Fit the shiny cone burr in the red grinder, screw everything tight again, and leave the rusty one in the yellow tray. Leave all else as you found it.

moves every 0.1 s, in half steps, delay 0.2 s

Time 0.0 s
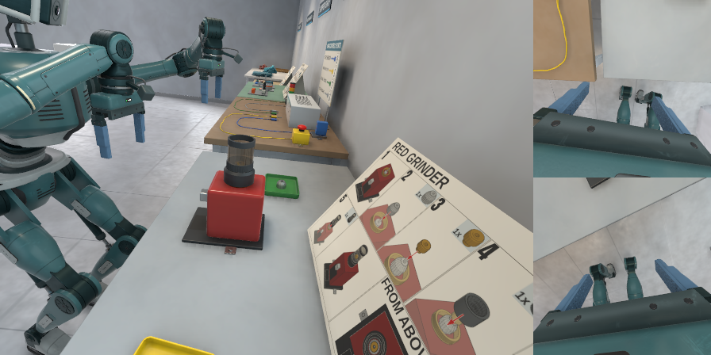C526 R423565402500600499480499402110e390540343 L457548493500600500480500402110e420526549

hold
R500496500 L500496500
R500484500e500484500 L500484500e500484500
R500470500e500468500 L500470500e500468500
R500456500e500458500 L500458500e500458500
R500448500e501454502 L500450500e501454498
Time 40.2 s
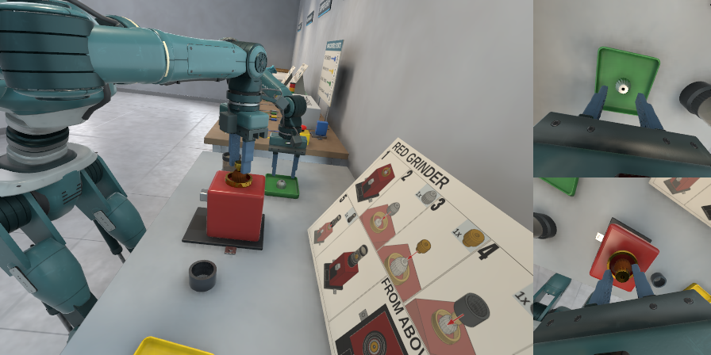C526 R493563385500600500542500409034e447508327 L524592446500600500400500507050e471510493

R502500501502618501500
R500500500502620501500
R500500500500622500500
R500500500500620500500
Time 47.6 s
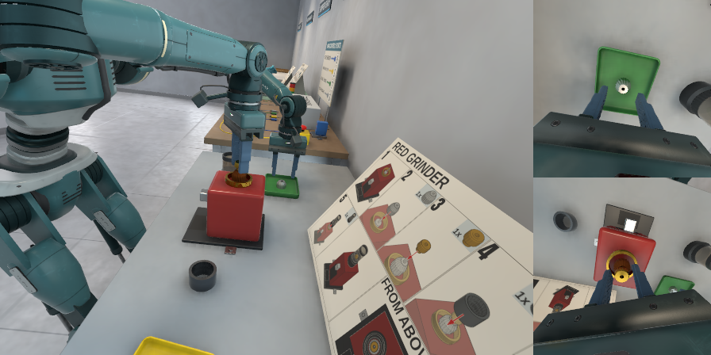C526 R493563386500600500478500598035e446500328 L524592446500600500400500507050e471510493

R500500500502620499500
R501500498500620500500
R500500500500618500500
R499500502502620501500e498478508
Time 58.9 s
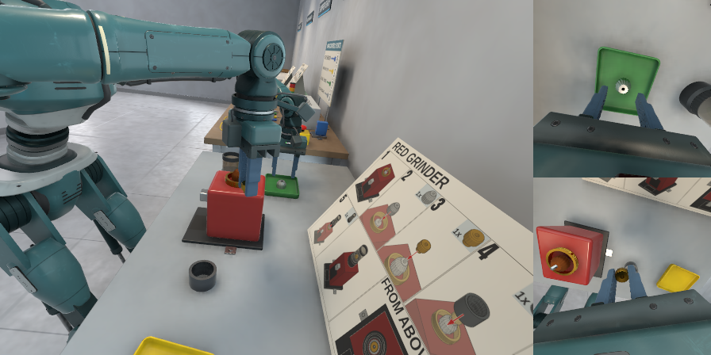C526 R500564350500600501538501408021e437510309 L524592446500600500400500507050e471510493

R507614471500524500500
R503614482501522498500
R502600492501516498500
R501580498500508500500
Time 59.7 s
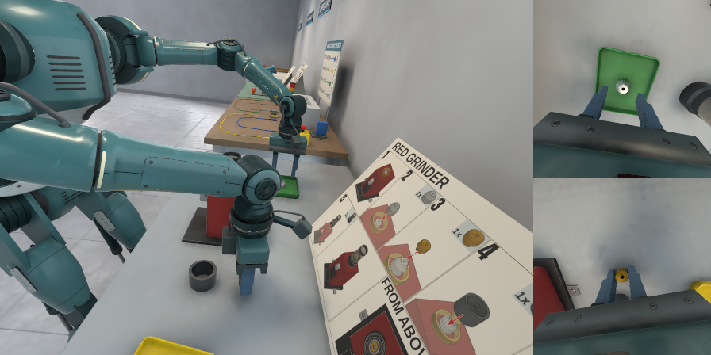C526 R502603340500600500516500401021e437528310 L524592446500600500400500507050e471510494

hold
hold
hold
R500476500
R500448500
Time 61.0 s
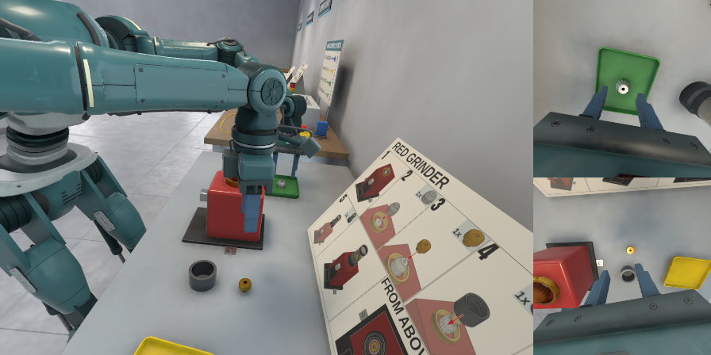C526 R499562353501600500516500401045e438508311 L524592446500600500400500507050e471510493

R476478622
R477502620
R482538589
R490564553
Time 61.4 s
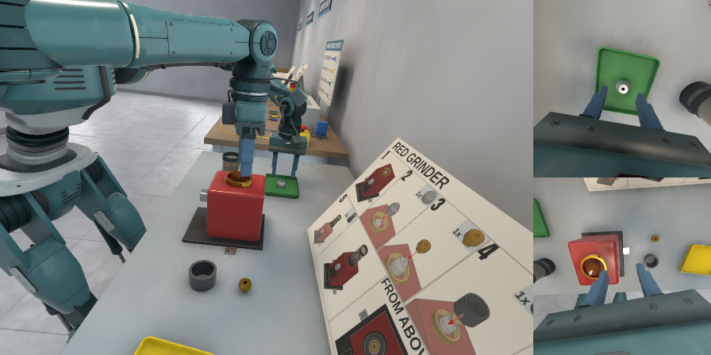C526 R495556375500600499516499401049e445504323 L524592446500600500400500507050e472510493

R496560522
R500540506502500501460
R500518500501500498460
R501506498501500498460
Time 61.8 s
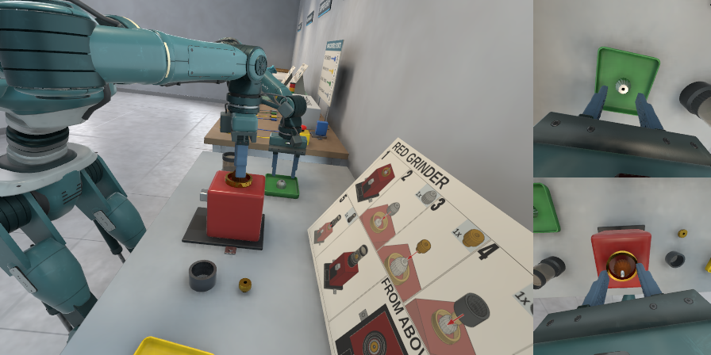C526 R493567386500600500516500401049e448510327 L524592446500600500400500507050e472510493

R501500498500500500463
hold
hold
hold
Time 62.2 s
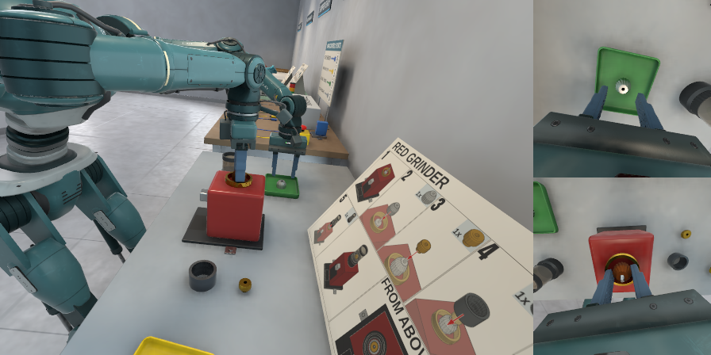C526 R493568385500600500516500401031e447510327 L524592446500600500400500507050e472510493

hold
R500490500
R500474500
R500448500
R499430489500502500500
R491440447500506500500
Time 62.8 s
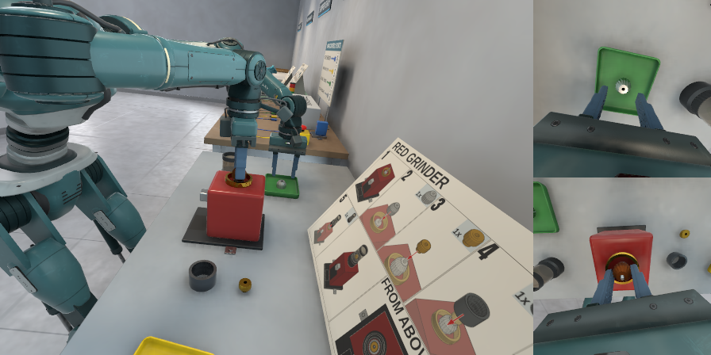C526 R493564385500600500516500401030e447508327 L524592446500600500400500507050e471510493

R484460401500510500500
R480482377502510501500
R480496373499510502500e436496414
R480506373499510502500
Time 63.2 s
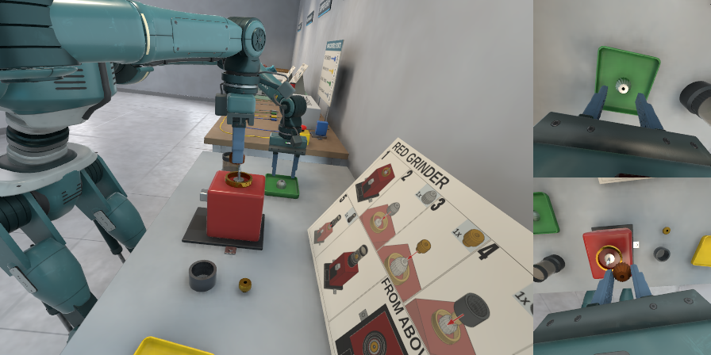C526 R490553368501600501510501400030e439504313 L524592446500600500400500507050e472510493

R480510373498510499500
R478516372498510499500
R480522373499512502500
R479530375499512502500
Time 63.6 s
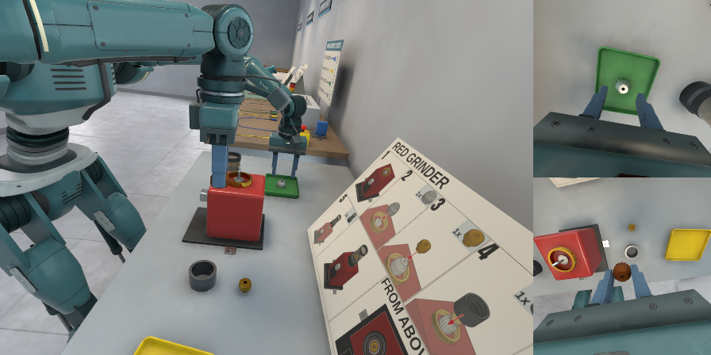C526 R486555344501600500503500400030e424506298 L524592446500600500400500507050e471510493

R480538377500510500500
R481550384500510500500
R483564390498510499500e451520475
R486582406498510499500e461520482
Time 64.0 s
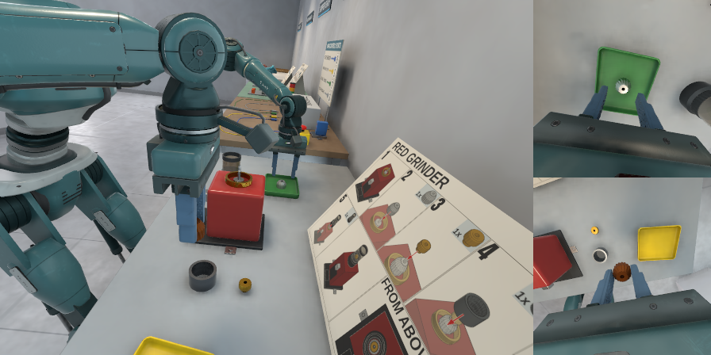C526 R481562317500600501495501400030e411511288 L524592446500600500400500507050e471510494

R489596424498510499500
R492598452500510500500
R495588474500508500500
R498560491
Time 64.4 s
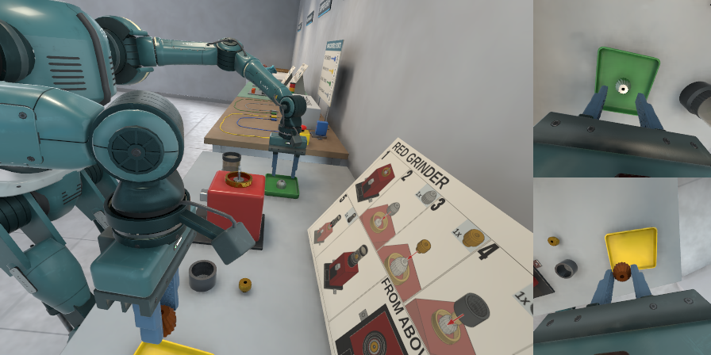C526 R478583297500600500487500401030e405517286 L524592446500600500400500507050e471510494

R500530500
R502510501
hold
hold
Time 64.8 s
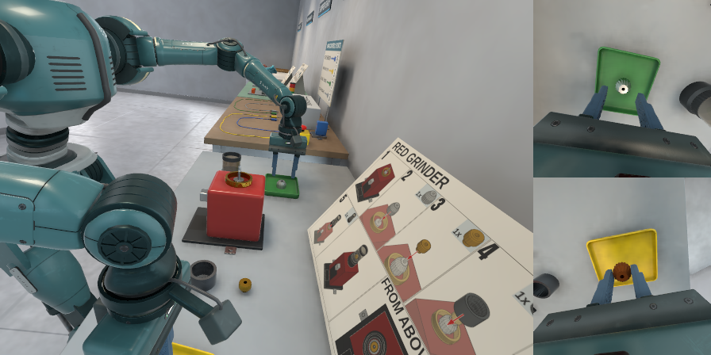C526 R478592296500600500485500401030e406520286 L524592446500600500400500507050e471510494

hold
hold
hold
R499498502
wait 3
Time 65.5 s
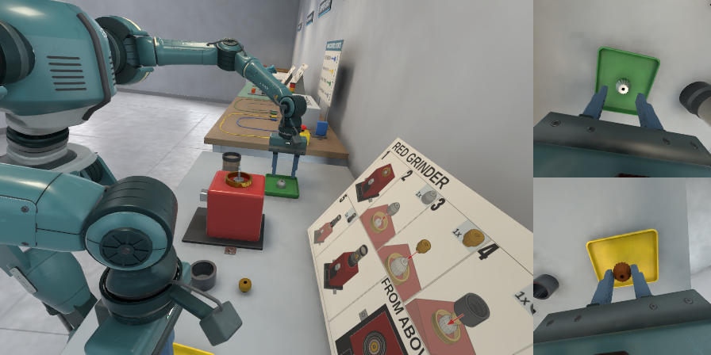C526 R478592296500600500485500401030e406520286 L524592446500600500400500507050e471510494

R500514500
R500528500
R500536500
R500536500
R500528500
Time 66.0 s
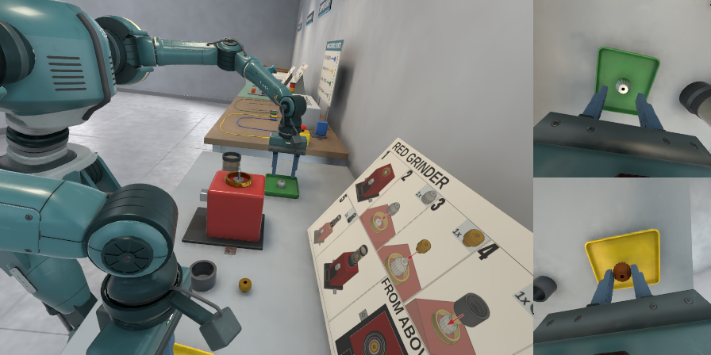C526 R478596296500600500485500401030e407522287 L524592446500600500400500507050e471510494

R499520502500500500518
R500510500
hold
hold
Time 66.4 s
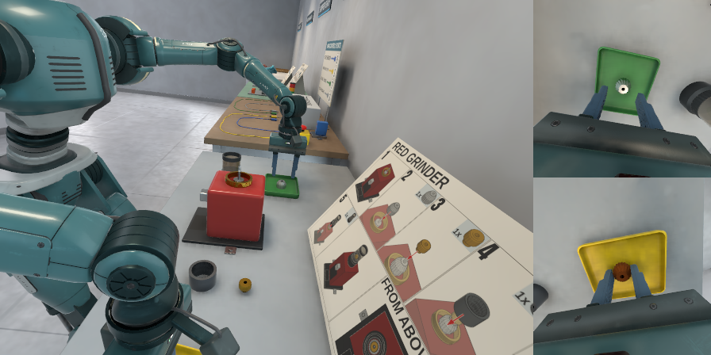C526 R478601296500600500485500401041e408523287 L524592446500600500400500507050e471510494

hold
hold
L499518498
L497536495
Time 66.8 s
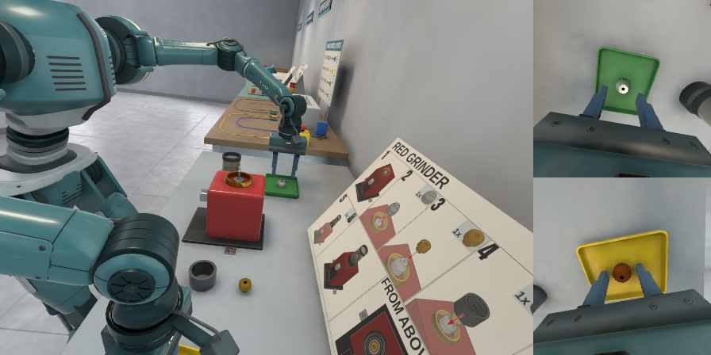C526 R478602296500600500485500401048e408523287 L524592446500600500400500507050e471510494

L499540498502498501500
L500532500
L500516500500500500500
hold
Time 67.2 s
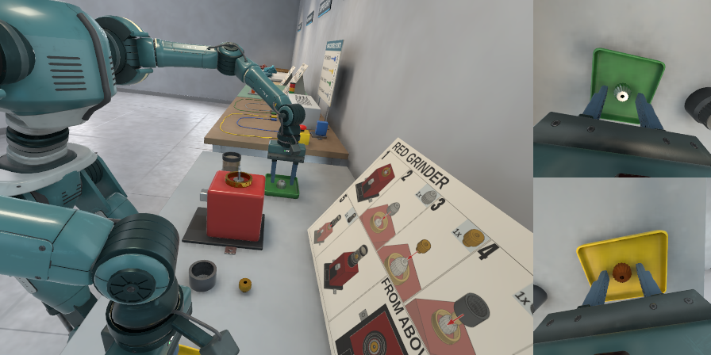C526 R478602296500600500485500401048e408523287 L524599446500600500400500506050e472514491

L500500500
L500500500500500500460
L500500500500500500460
L500500500500500500460
L500500500500500500463
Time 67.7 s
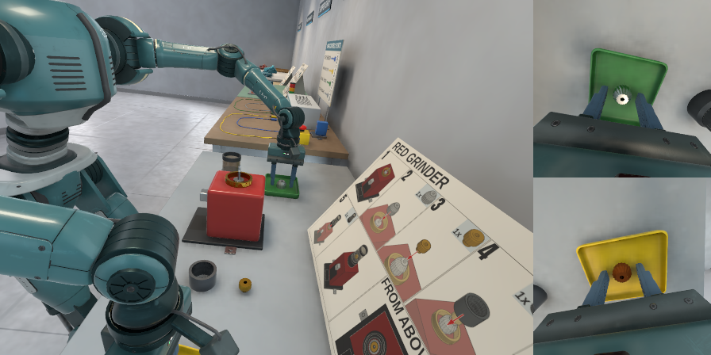C526 R478602296500600500485500401048e408523287 L524600446500600500400500506037e472514491

hold
hold
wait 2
R500478500 L500484500
R499452504 L500462500
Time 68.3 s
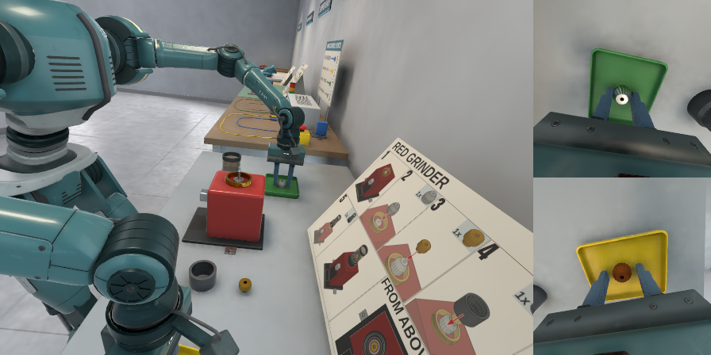C526 R478601296500600500485500401048e408523287 L524600446500600500400500506031e472514491

R500420521 L499426498
R501402544 L496398493
R502416578e511468503 L491384481
R503446603e526476510 L484386468
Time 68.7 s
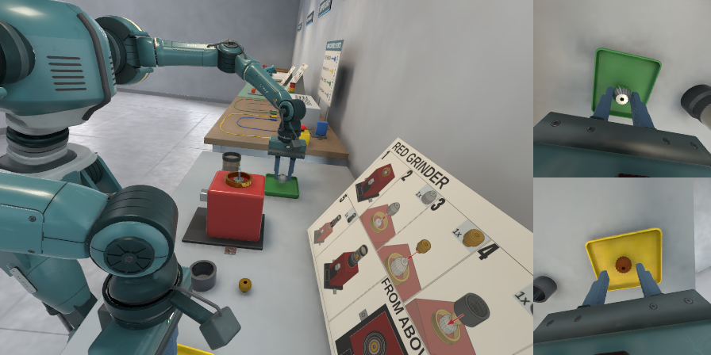C526 R478589299500600500485500401048e406519286 L523589445500600500400500506031e471507494

R502476597 L476394449
R500492569 L466404433
R502498536 L458418418
L453434407e499460448
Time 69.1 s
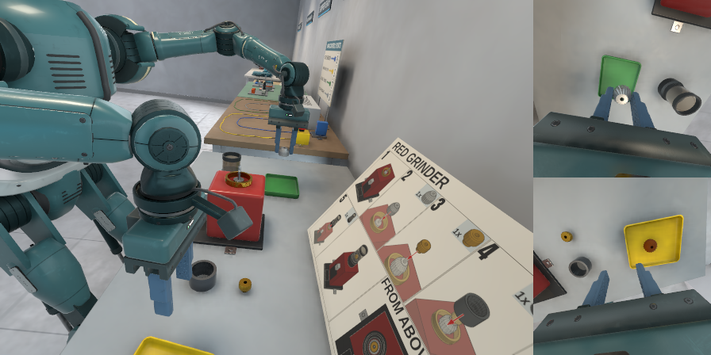C526 R478579318500600500485500401048e411515289 L519565437500600500400500506031e470495491

L449452399e499466439
L445466396e499474435
L444478394498500499500e500482429
L445486390e498488422
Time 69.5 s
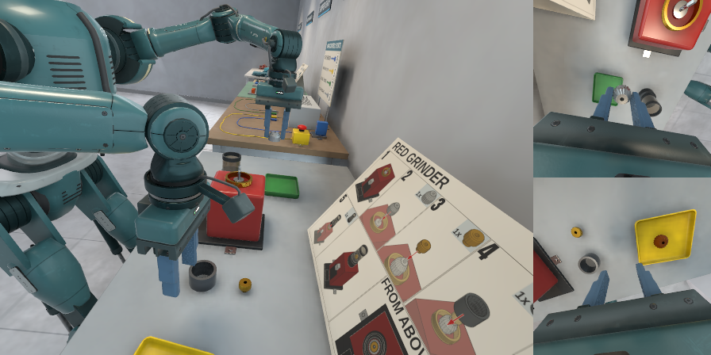C526 R478579321500600500485500401048e412516289 L508552417500600501400500506031e470488478

L443498391e497496418
L447512399e495504419
L463530428e499514441
L482542463e503520470
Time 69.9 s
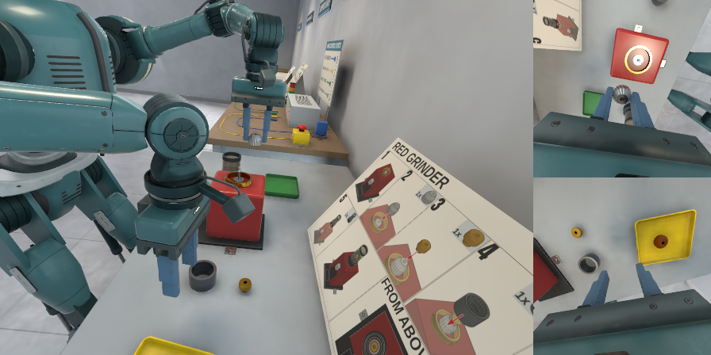C526 R478579321500600500485500401048e412516289 L496550394501600501400500506031e469486461

L495532488498500501500e503514490
L499516498
hold
hold
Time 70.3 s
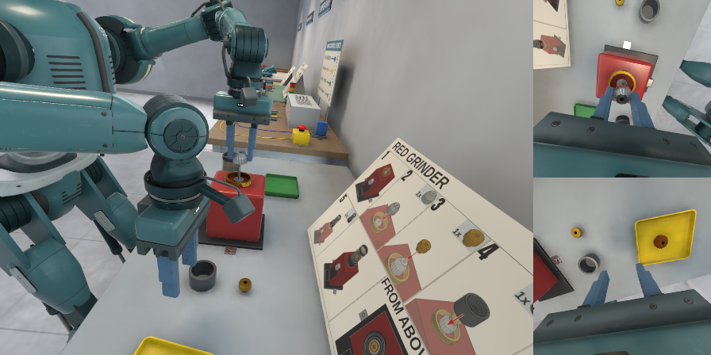C526 R478579321500600500485500401048e412516289 L492558386500600500400500506031e469489457

L501500502
hold
hold
hold
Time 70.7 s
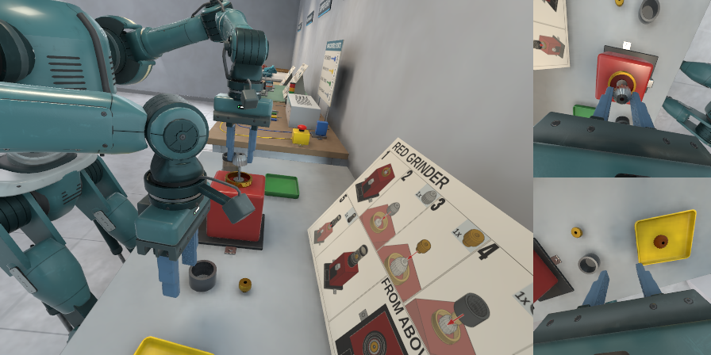C526 R478579321500600500485500401048e412516289 L493558386500600500400500506031e469489457

L499504502
L501508502
L501512502
L500512500
hold
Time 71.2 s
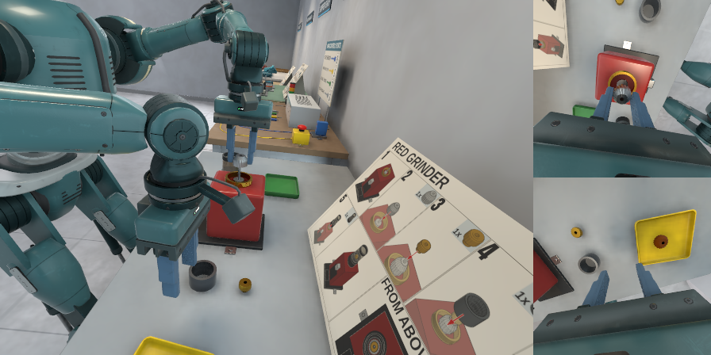C526 R478579321500600500485500401048e412516289 L493559387500600500400500506031e470490457

hold
L499500502
hold
L502502501
L502520501
L500536500
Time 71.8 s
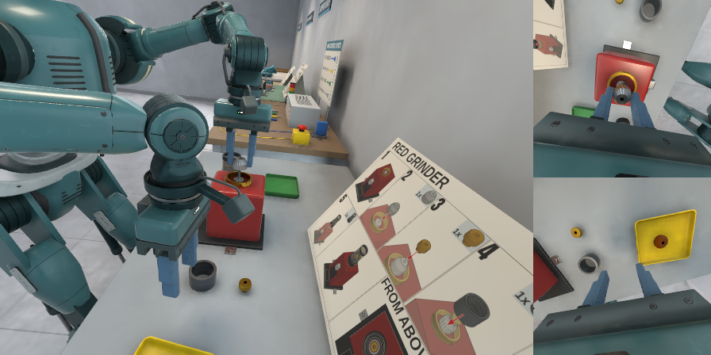C526 R478579321500600500485500401048e412516289 L493560387500600500400500506031e470491457

L499536502
L499528502
L501514502
hold
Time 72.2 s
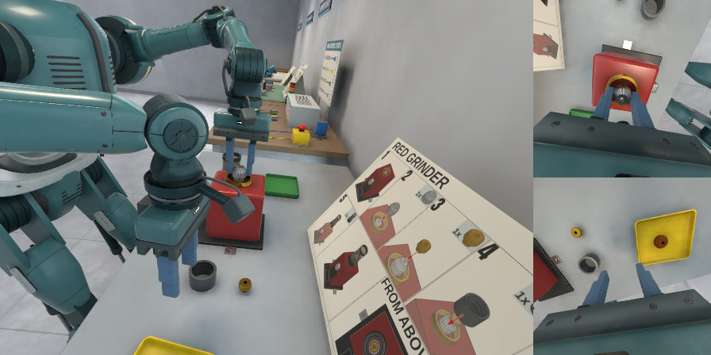C526 R478579321500600500485500401048e412516289 L493567387500600500400500506031e471494457

hold
L502504501502500501517
hold
R500500500
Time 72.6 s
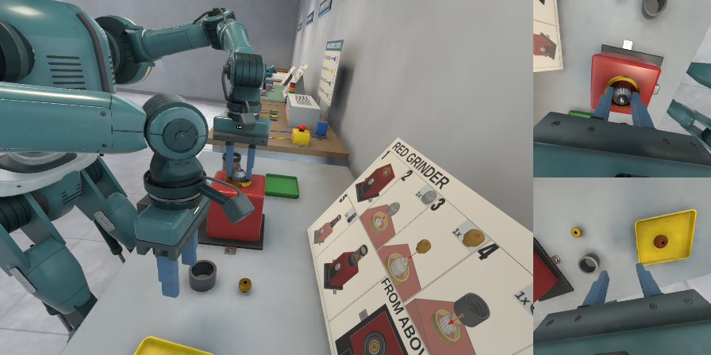C526 R478579321500600500485500401048e412516289 L493568387500600500400500506031e471494456

hold
hold
hold
hold
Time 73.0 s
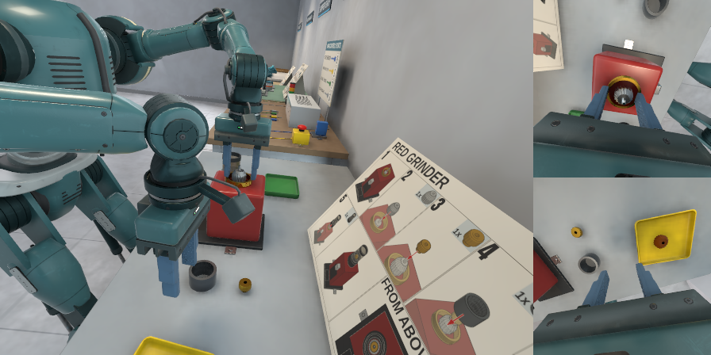C526 R478579321500600500485500401048e412516289 L493568387500600500400500506048e471494456

R517500513500496500500 L498480501
R535502529500488500496 L496454505500500500504
R559508553500480500500 L496430526
R578516567500474500493 L490424555498502499505
R583536573500470500500e584514569 L486448590498504499500
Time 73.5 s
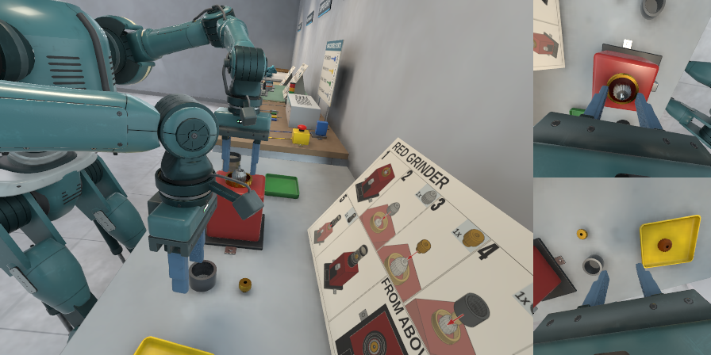C526 R484579325500600500491500400048e420516294 L492561388500600501400500506052e470490459

R575552564499472498500e575520570 L480482615500504500506
R548560542499478498500 L477504625502504501500
R523554520501486498500 L476512629502504501505
R507534504501494498500 L477520627
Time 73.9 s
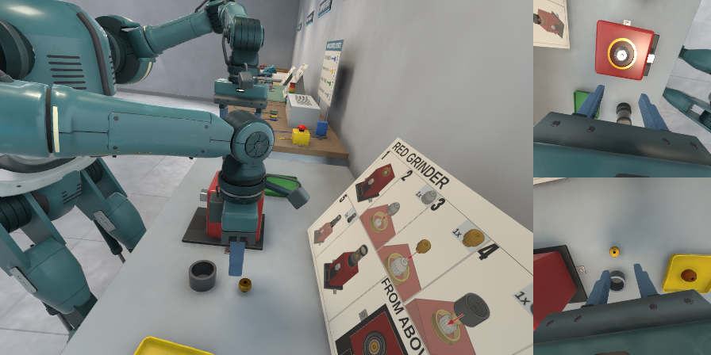C526 R501589340499600500513500401041e435521308 L488553412501600500400501509063e467484483

R502516499 L478534623502502501506
L478556615502504501500
L481572599e469534583
L487576563501502502500e486534548
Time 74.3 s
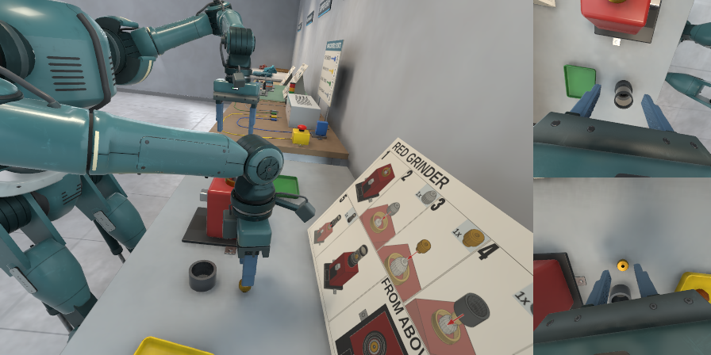C526 R502594340500600500516500401041e436523309 L483560438501600500401501511074e460488507

L495566530501502502500e499524516
L499542510e504514501
L499518502501500498503e502506499
L500504500501500498500
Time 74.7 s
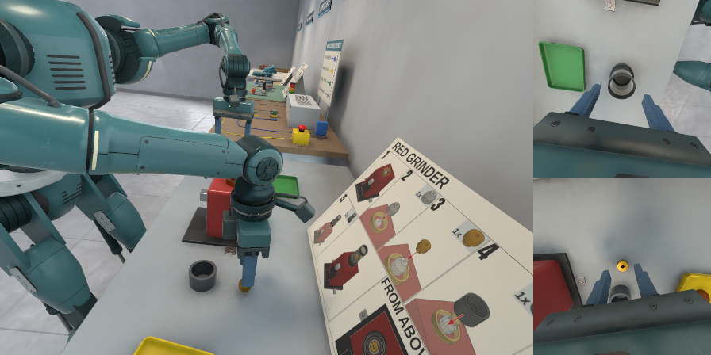C526 R502594340500600500516500401041e436523309 L482573447500600500401500512074e458493514

L500502500
hold
hold
hold
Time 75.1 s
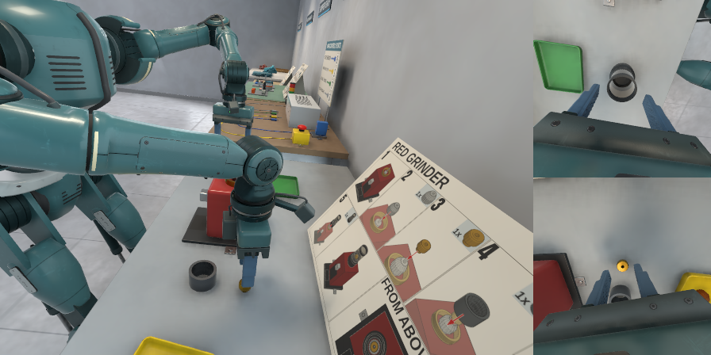C526 R502594340500600500516500401041e436523309 L482574447500600500401500512077e458494513

hold
R500522500
R501540498
R501544498
R500534500
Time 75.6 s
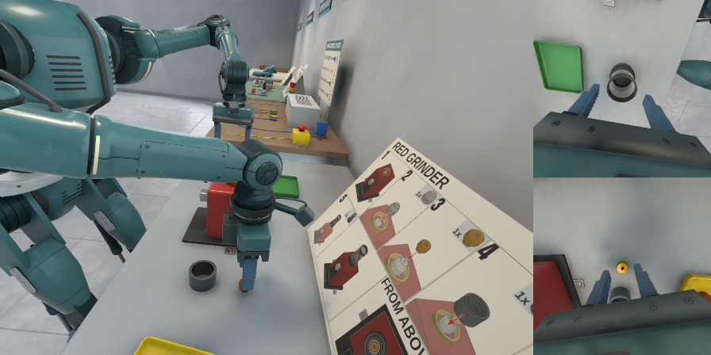C526 R502600340500600500516500401041e436525310 L482574447500600500401500512077e458494513

R500520500
hold
hold
R500500500500500500460
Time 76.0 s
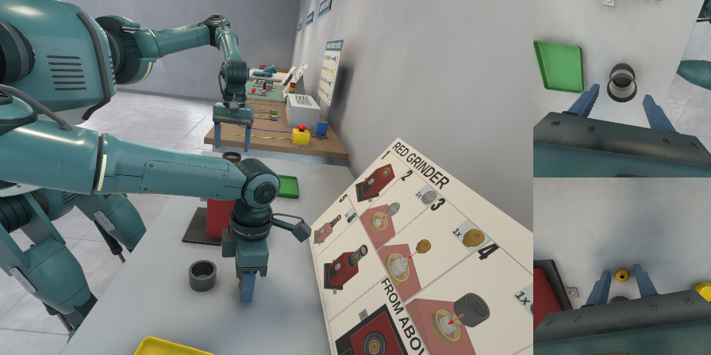C526 R502603340500600500516500401041e437527310 L482574447500600500401500512077e458494513

hold
hold
hold
hold
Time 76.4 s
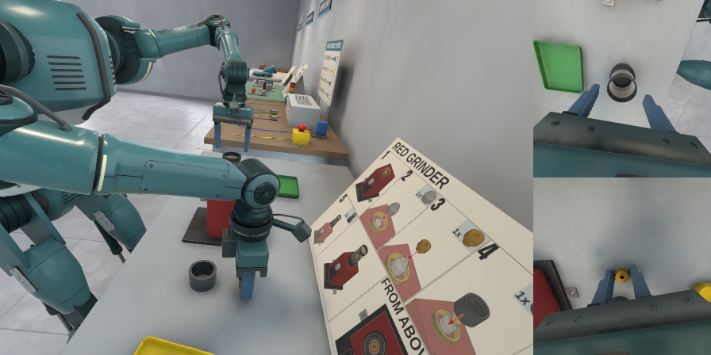C526 R502603340500600500516500401022e437527310 L482574447500600500401500512077e458494513

hold
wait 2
R500484500
R500462500500498500500
R499428502500494500500
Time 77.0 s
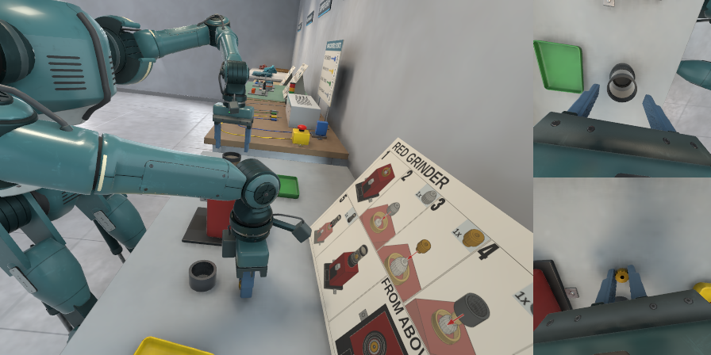C526 R502602340500600500516500401021e437527310 L482574447500600500401500512077e458494513

R499402504500488500500
R497386511500480500500
R494384519499476502500
R492386533499476502500
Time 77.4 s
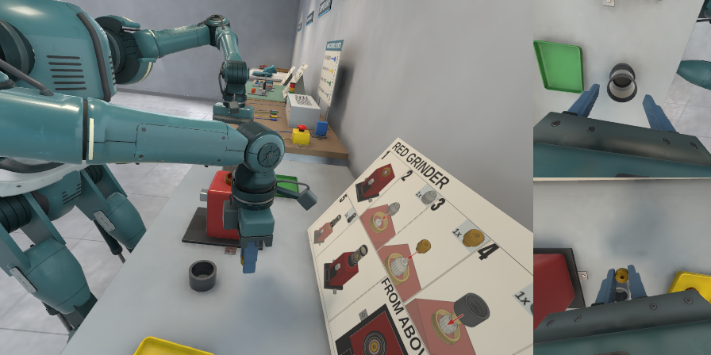C526 R501579342501600500527500404021e436518308 L482574447500600500401500512077e458494513

R489394551500476500500
R485406571500474500500
R482424589499474502500
R480448603499474502500e528468546
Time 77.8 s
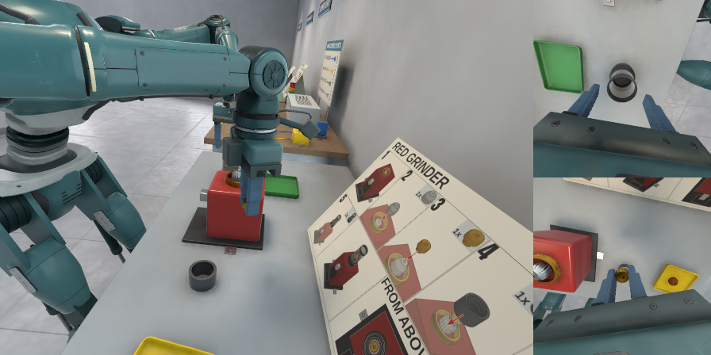C526 R499558354500600500545500410021e437508310 L482574447500600500401500512077e458494513

R479468613500474500500e530474553
R476492614500476500500
R478512608500478500500
R486530573502484501500
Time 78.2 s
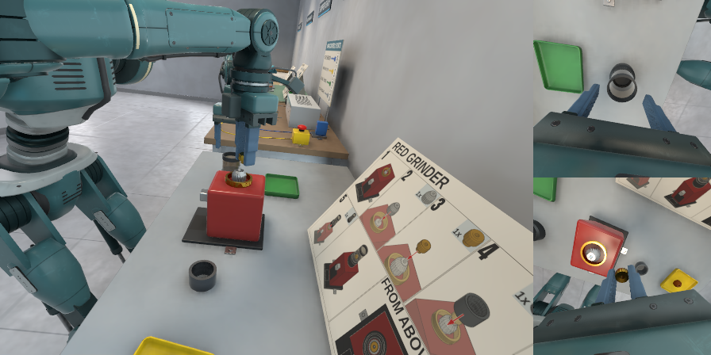C526 R495552375500600499559499419021e444503322 L482574447500600500401500512077e458494513

R494540536502490501500
R497532510
R499516502
hold
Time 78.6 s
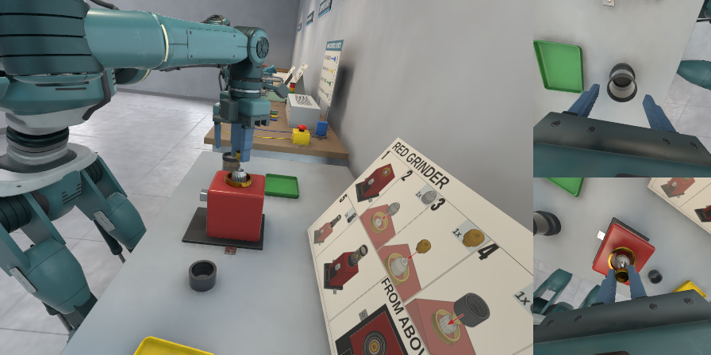C526 R493559386500600500566500424021e447506327 L482574447500600500401500512077e458494513

hold
R500500500
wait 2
R501506498
R501514498
R501518498
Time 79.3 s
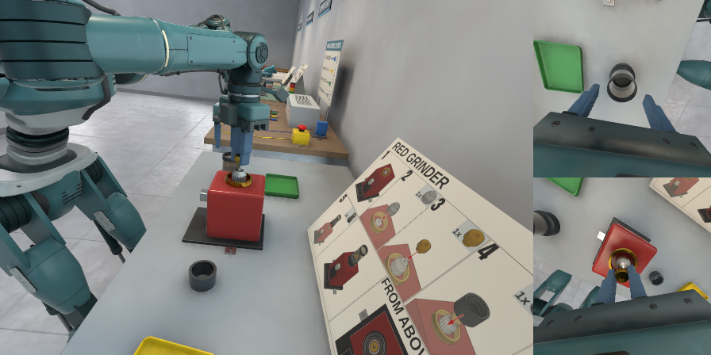C526 R493559386500600500565500424021e447507327 L482574447500600500401500512077e458494513

R501518498
R501512498
hold
hold
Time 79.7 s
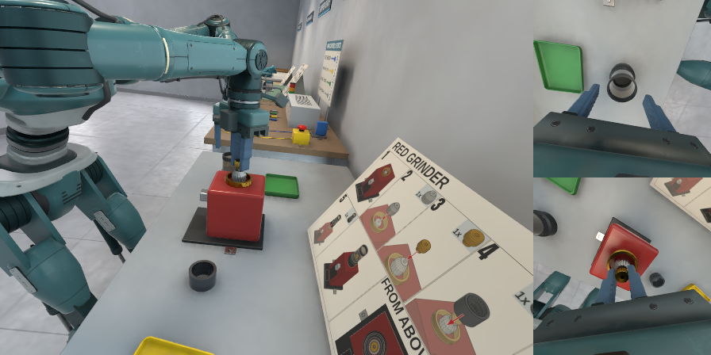C526 R493563385500600500565500424021e447508327 L482574447500600500401500512077e458494513

R500504500500546500500
R500504500500594500500
R500504500500612500500
R498504499500616500500
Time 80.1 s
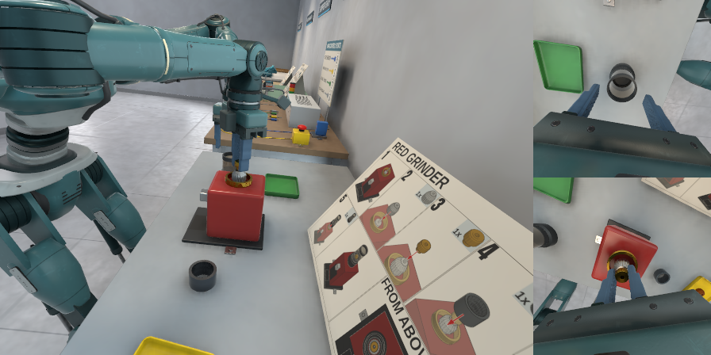C526 R493563385500600500537500407021e447508327 L482574447500600500401500512077e458494513

R498504499502616501500e500492500
R500504500502614501500
R500504500502616501500
R500504500502616501500
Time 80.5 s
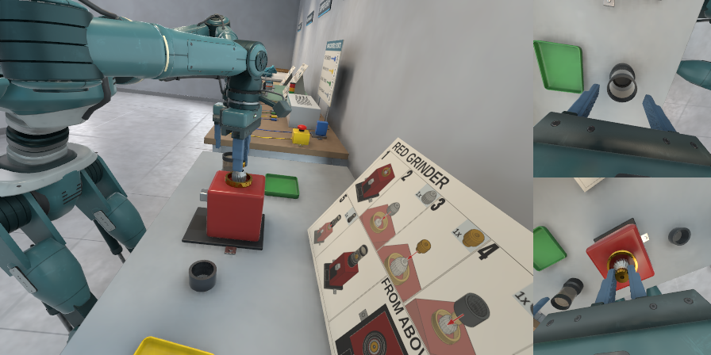C526 R493563385500600500454500411021e447506327 L482574447500600500401500512077e458493513

R499504502502614501500
R499504502502616499500
R499504502502616499500e498488499
R499504502502616499500
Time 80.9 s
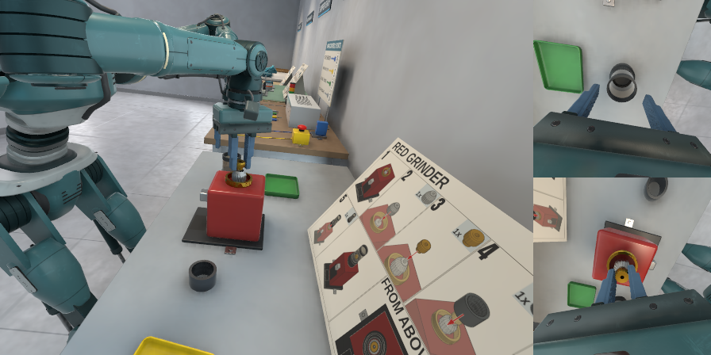C526 R493563385500600500401500487021e447505327 L482574447500600500401500512077e458493513

R502504501502614501500
R502504501502616501500
R502504501501616498500
R502504501501616498500
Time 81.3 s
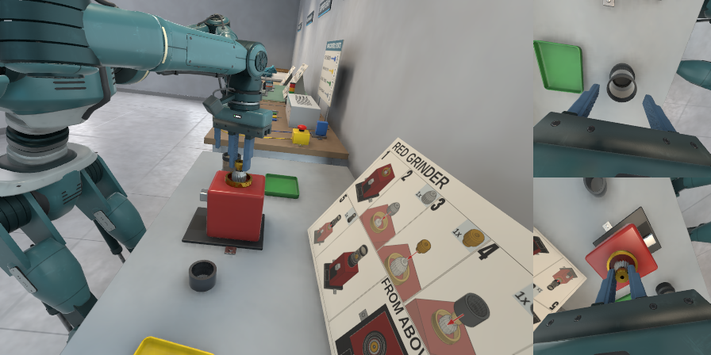C526 R493563385500600500425500566021e447503327 L482574447500600500401500512077e458494513

R502504501502614499500
R502504501502616501500e498486501
R502504501502616501500
R502504499500616500500
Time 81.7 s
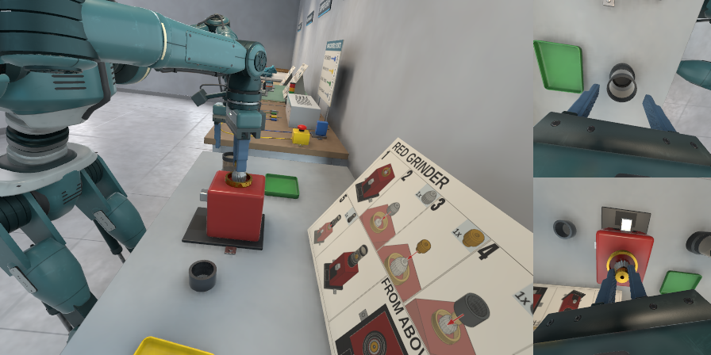C526 R493563385500600500489500599021e446501328 L482574447500600500401500512077e458494513

R502504499500614500500
R502504499502616501500
R502504499502616499500
R502504499501616498500
